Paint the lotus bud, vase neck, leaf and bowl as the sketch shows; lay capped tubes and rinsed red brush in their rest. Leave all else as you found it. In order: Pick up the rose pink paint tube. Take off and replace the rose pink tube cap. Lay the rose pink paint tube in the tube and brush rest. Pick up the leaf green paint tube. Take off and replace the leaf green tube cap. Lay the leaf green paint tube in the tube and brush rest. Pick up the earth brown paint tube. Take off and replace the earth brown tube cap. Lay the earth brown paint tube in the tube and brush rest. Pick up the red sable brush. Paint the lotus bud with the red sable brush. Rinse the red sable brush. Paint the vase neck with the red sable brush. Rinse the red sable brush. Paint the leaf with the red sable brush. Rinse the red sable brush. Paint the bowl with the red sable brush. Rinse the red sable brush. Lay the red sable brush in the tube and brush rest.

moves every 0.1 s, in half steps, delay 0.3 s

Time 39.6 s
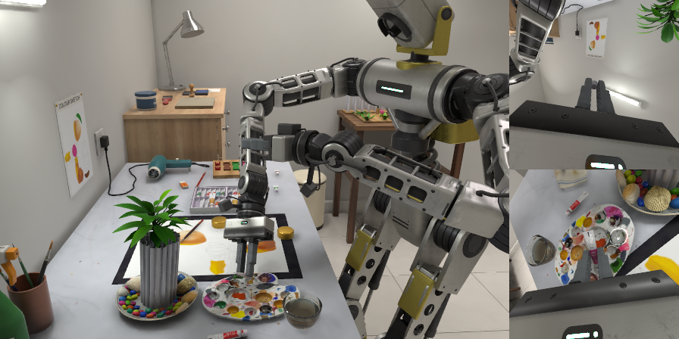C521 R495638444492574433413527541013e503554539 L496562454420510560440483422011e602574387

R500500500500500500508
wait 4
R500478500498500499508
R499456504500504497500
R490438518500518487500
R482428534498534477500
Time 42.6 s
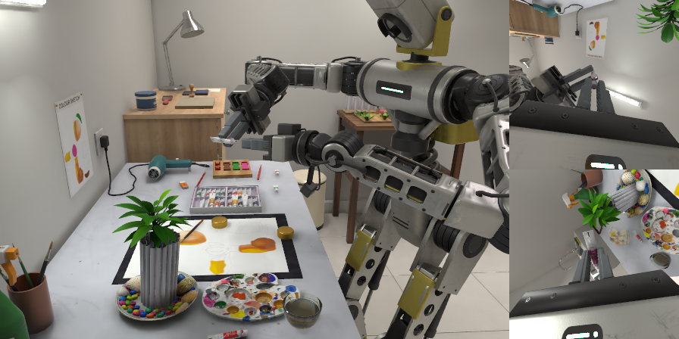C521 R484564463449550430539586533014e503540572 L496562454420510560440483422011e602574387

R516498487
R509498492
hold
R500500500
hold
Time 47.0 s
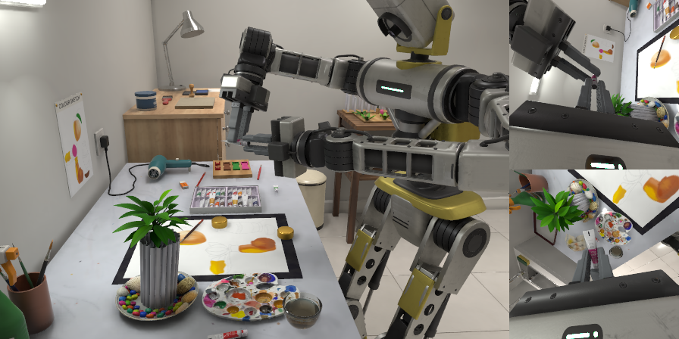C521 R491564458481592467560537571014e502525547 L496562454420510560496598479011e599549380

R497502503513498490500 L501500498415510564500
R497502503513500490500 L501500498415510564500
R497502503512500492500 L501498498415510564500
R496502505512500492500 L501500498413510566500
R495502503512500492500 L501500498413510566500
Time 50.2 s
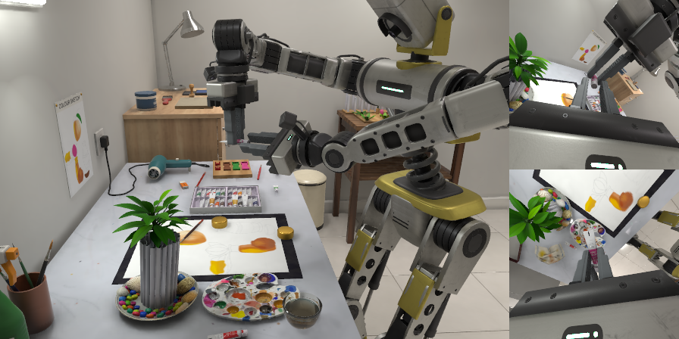C521 R489564460503600495562502579013e505524532 L497562454420509559549453573022e593525384

R478538607488556487500e489526632
R485544618490564484500
R489542619493566481500
R495542618495568481500
R496544620498570480500
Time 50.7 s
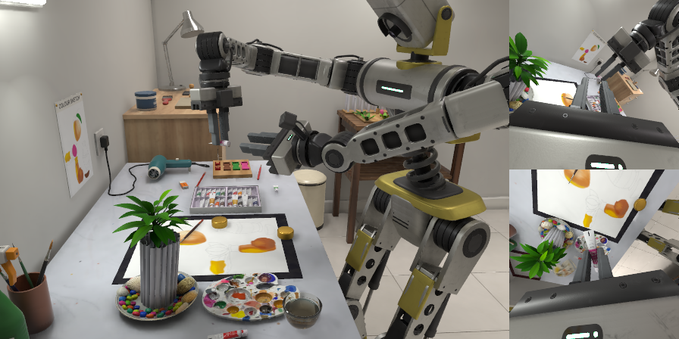C521 R480574487508598484589500545013e502531562 L496562454420509559549453573022e593525384

R498544621500570479500
R498544621501570477500
R501542621504570477500
R503542620505570478500
R505544622508570478500
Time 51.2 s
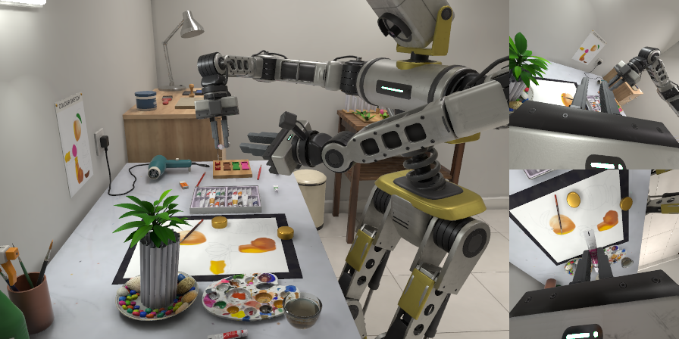C521 R478584517513596474598483487013e513539594 L496562454420509560549453573022e593525384

R505544622511570478500
R505542622511572478500
R506542623512572479500
R508542624514572480500
R508542624517572480500
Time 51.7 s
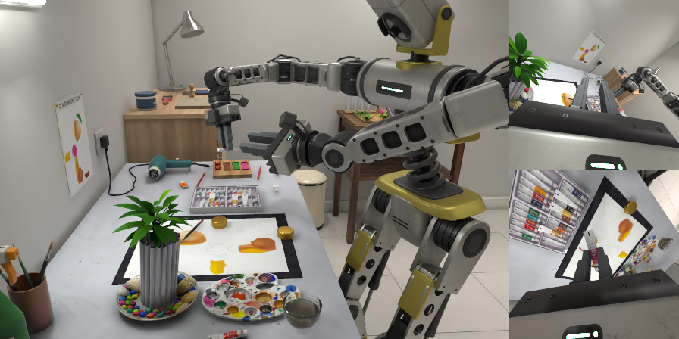C521 R479597551514595471562469428013e530541612 L496562454420509559549453573022e593525384

R509542623518572481500
R511542624519574484500
R512542625519574487500
R512540625520574488500
R512540625522576490500e522504508 Le501500498
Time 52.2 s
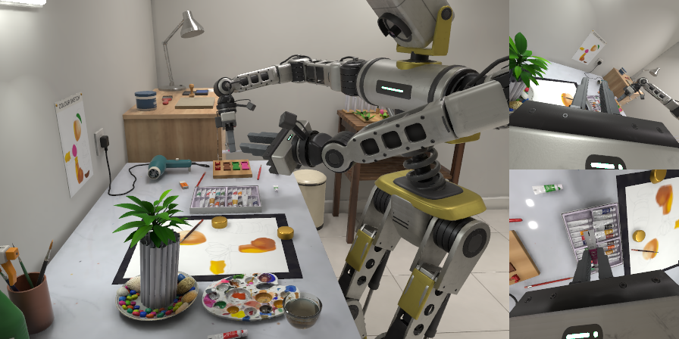C521 R482608586513596475493476403013e543541620 L496562454420509559549453573022e593525384

R512540625524578494500
R514540627524578497500
R518540628527576499500
R518536622526574503500
R515532612525570508500
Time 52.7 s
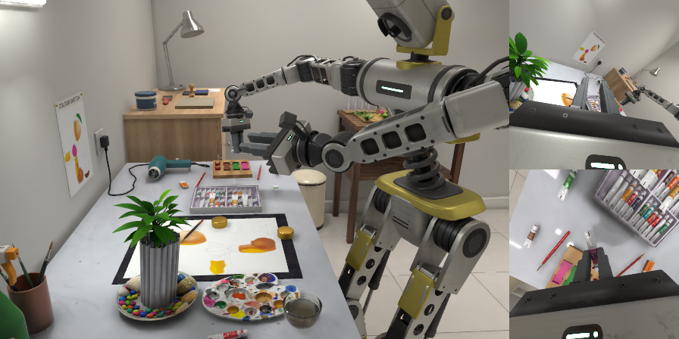C521 R485620621507599487427496432013e549541622 L496562454420509559549453573022e593525384

R512524586521554510500
R508516556515534507500
R504508527507516504500
R500502506
hold
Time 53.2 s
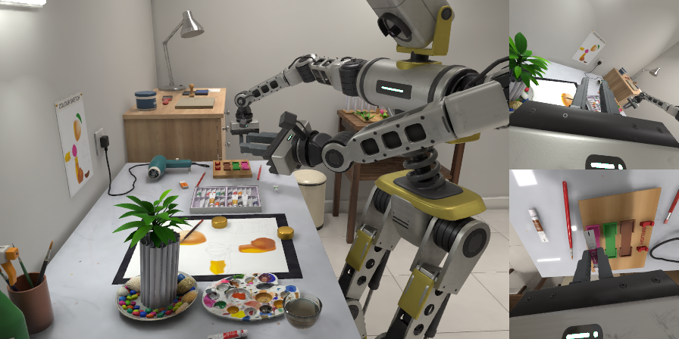C521 R490628650500600506401501487013e549540622 L496562454420509559549453573022e593525384

hold
hold
hold
R497524495
R495546491500498500500
R495552491
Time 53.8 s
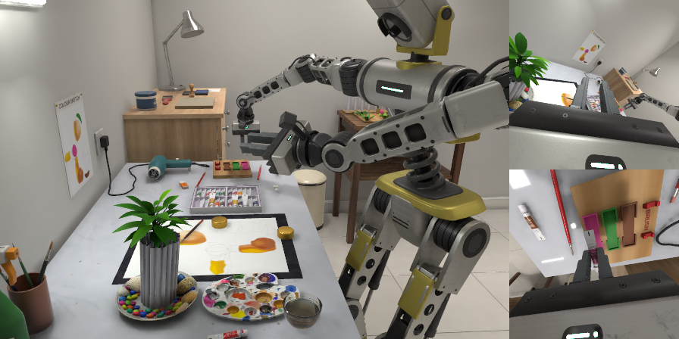C521 R490629652499600508400500491013e549540622 L496562454420509559549453573022e593525384

R497546495500498500500
R498536496
R500526497
R500514500
R500504500500500500511
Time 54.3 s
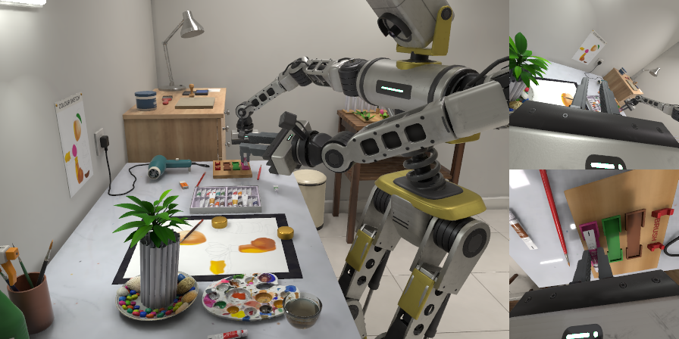C521 R489640650499600507401500489013e541544619 L496562454420509559549453573022e593525384

hold
hold
hold
hold
hold
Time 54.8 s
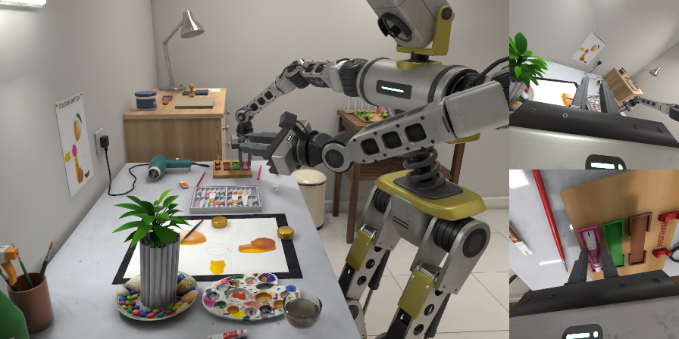C521 R489643650499600508401500489024e540545618 L496562454420509559549453573022e593525384

R500474500
R500450500500498500506
R505450494498488499500
R509464484498474499500
R516476469498450496500e546492517 Le500500500
R526482454497426495500
R529488446495414496500
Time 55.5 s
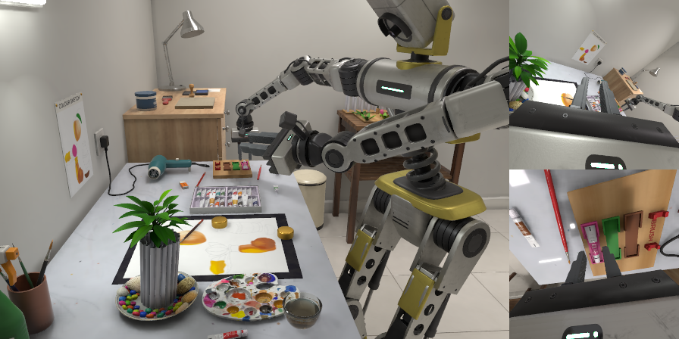C521 R490634649499600507402500483030e548541622 L496562454420509559549453573022e593525384

R532492446497410495500
R531494445495410496500
R531494445494410498500
R532496446496410499500e532494506
R532496446496410499500e530498504
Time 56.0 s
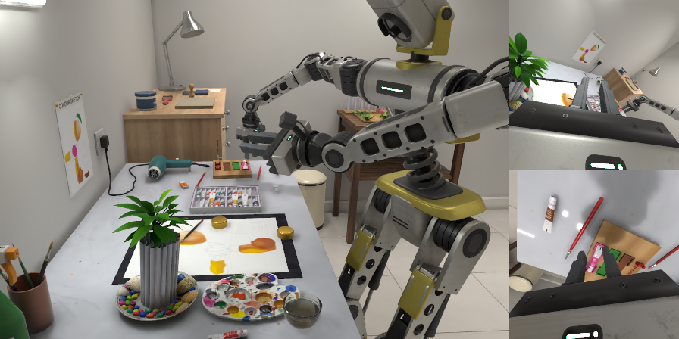C521 R497630636499600504440503420030e560538625 L496562454420509559549453573022e593525384

R531498445496410499500e529496503
R531498445496410499500e524494502
R531500445494410500500e524494502 L500500500
R532500446493410502500
R532502446493410502500
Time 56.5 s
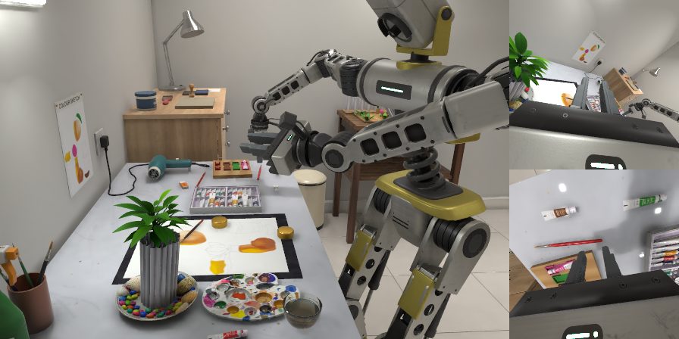C521 R507629619499600499530499405030e568536626 L496562454420509559549453573022e593525384

R532502446495410503500
R531504445493410505500e513498500
R531508448493414505500e510502501
R525512455493430505500
R519514469495450503500
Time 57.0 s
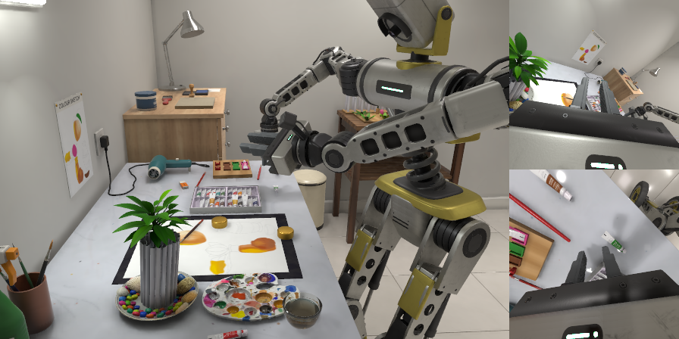C521 R515629605500600494589497454030e572534626 L496562454420509559549453573022e593525384

R509508484497472503500
hold
R500500500
hold
R500504500500502500497
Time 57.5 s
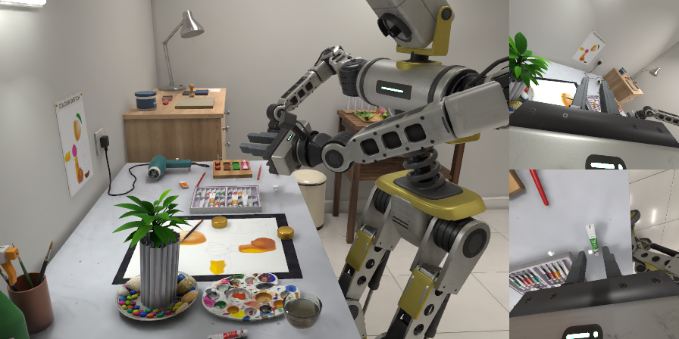C521 R520632596500599489600500502030e572534626 L496562454420509559549453573022e593525384

R500524494500502500496
R499546492501500498497
R498556493501500498500
R500552494
R500540497
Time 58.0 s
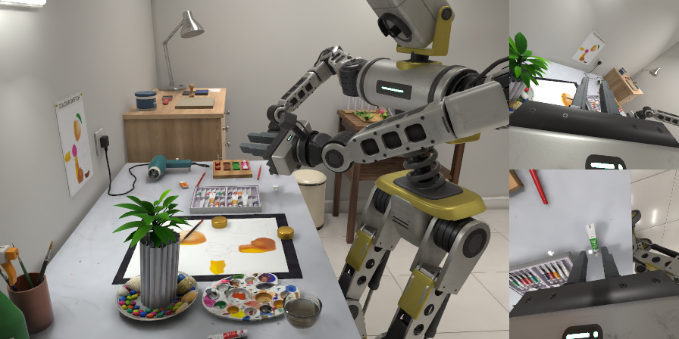C521 R520635596500599490600500501024e568535626 L497562454420509559549453573022e593525384

R500528500
R502514501
hold
R500500500
R500500500500500500497
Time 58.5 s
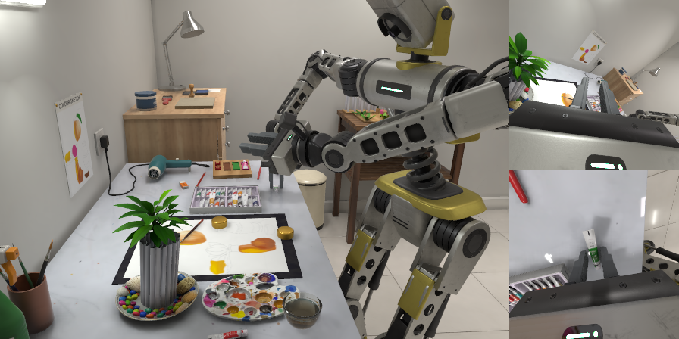C521 R519647595500599490600500501024e559538625 L496562454420509559549453573022e593525384

R500500500500500500496
R500500500500500500497
hold
R500500500500500500497
hold
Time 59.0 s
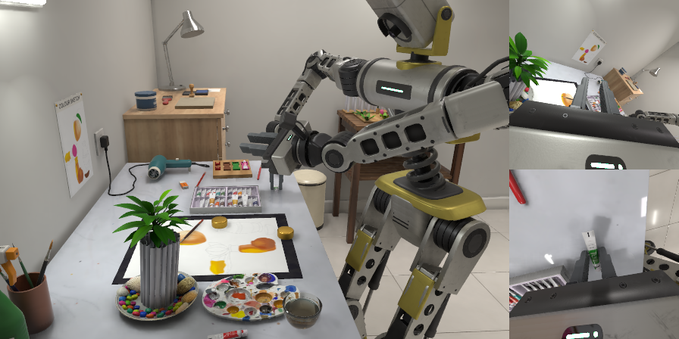C521 R519647595500599490600500501018e559538625 L496562454420509559549453573022e593525384

R500500500500500500497
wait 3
R500472500e527498505
R498440499e553490508
R493410496503492505500
R485392493509482511500
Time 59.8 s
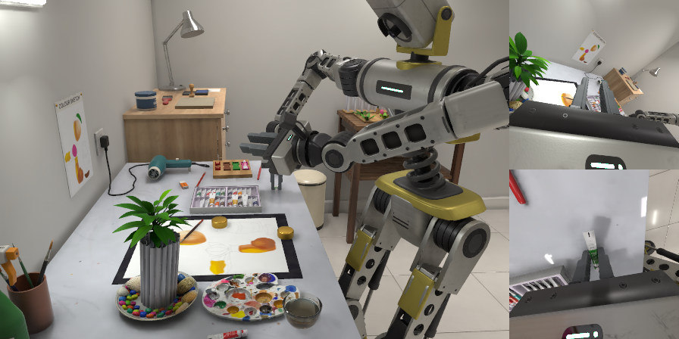C521 R520646595501599490600499501015e562537626 L496562454420509559549453573022e593525384

R475384477515474513500
R466386453517468511500e506496500
R463396429516466509500e469514500
R460408411513468506500
R459418400510470503500
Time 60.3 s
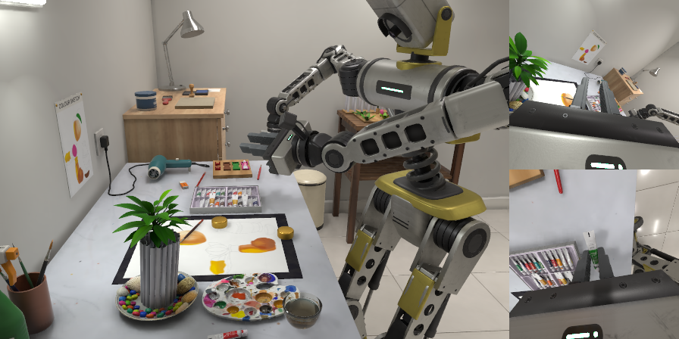C521 R515618591494600498598507516015e574533626 L497562454420509559549453573022e593525384

R461426394507472501500
R463434385504474498500
R463440383504476495500
R465446379502478494500
R467450378501480496500e374506407
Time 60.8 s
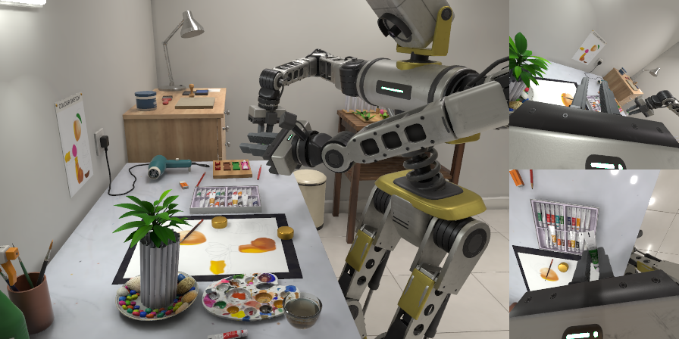C521 R505595565489599505589507544015e546539621 L496562454420509559549453573022e593525384

R468454376498480496500e389492396
R468458374497480495500
R471462373498482493500
R472464372498484493500e439468383
R473466370495484493500e454458383
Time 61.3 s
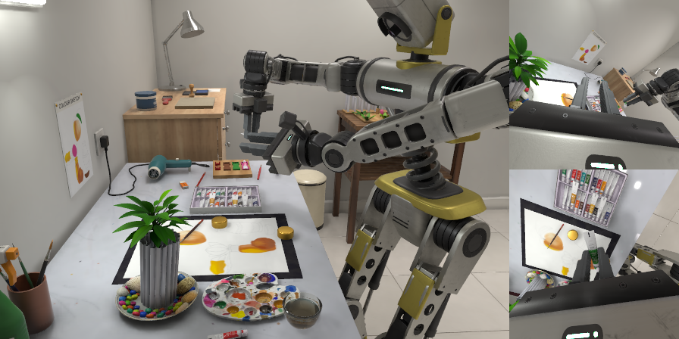C521 R495580532493600505579503561015e513540594 L496562454420509559549453573022e593525384

R473466370492484494500e469456385
R476470370492484494500e480466384
R477472369492486494500e489478376
R483476368494486492500e502486374
R489478373492488494500e513484375
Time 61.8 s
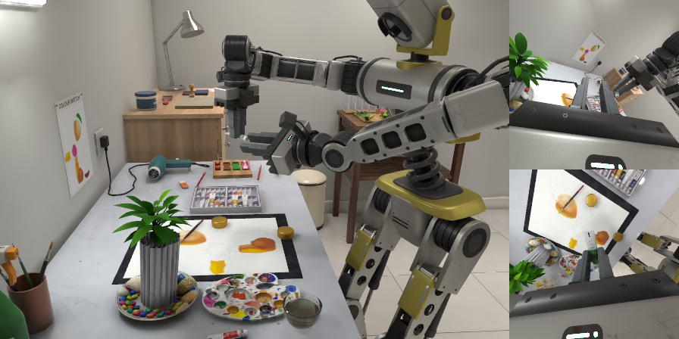C521 R488570496500600501569499573015e501531561 L496562454420509559549453573022e593525384

R498484399493492496500
R505490431494496498500
R504496467496498499500
hold
hold
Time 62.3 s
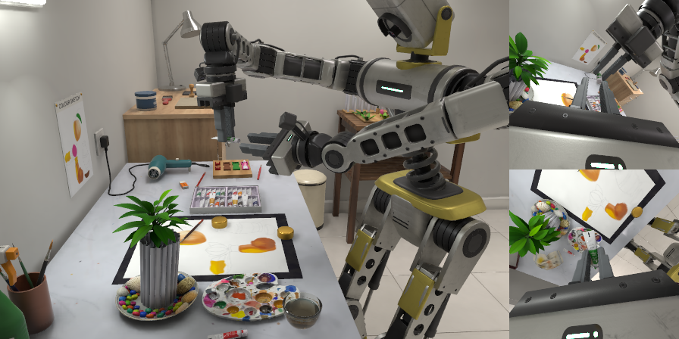C521 R486564463507600496561499580015e505527531 L496562454420509559549453573022e593525384

hold
R500500500
R505498497500500500495
R513498490
R520496485
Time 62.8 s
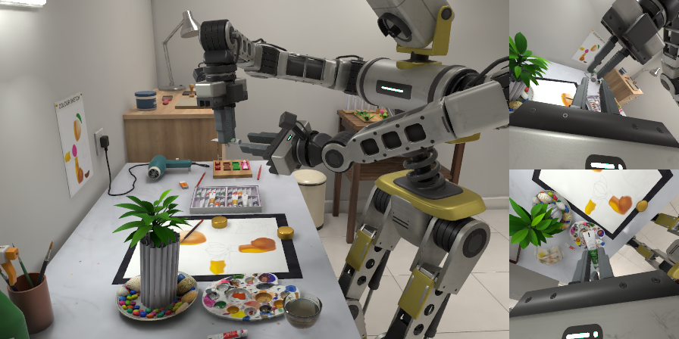C521 R486564462507600495560500580015e505527531 L496562454420509559549453573022e593525384

R521496484500498500504
R517498489
R509500495
hold
hold
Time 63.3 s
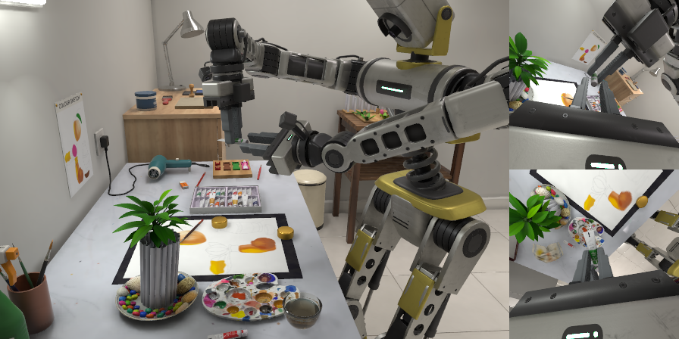C521 R491563458507600495560500580013e506526528 L496562454420509559549453573022e593525384

L500500500500500500495
hold
L500500500500500500495
hold
L500500500500500500497
hold
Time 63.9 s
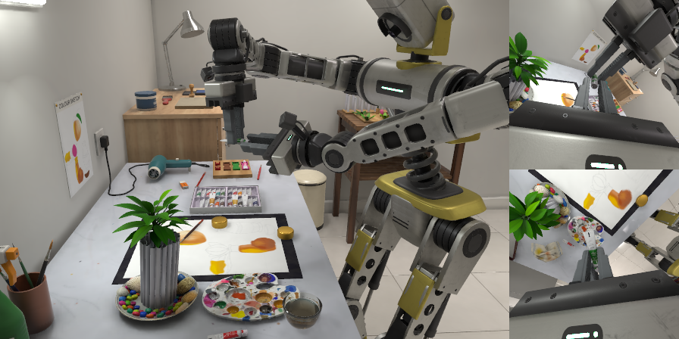C521 R491563458507600495559500580013e506526528 L496562454420509559549453573012e593525384

R498500499497500503500 L500500500520498485497
R498500499492502506500 L500500500556494458497e504516495
R498500499489502509500 L500500500579492441497
R500500500488502508500 L500500500585490436500
R500500500488502508500 L500500500587490434500
R500498500488500508500 L500500500587490434500e508528494
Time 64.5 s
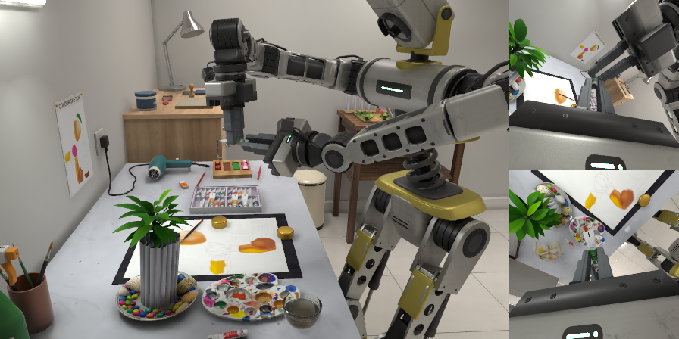C521 R491564458504600491560505580013e504527532 L496562454420509560534426557011e594528383

R500498500488500508500 L500500500587490434500
R500500500488502508500 L500500500587490434500
R500500500489502509500 L500502500587488434500
R500500500489500509500 L500502500588488436500
R498500499488500508500 L500500500587490437500
